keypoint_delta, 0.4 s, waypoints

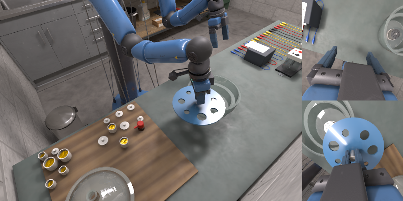R 163 507 450, 17 99 2, 8 1 -100, 18. L 330 480 815, 28 92 -27, -71 0 -71, 94. Base. Camera 663, -4 75 66, 100 5 0

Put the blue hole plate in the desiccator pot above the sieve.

R539498533485499503507499528 L500500500 B500500500
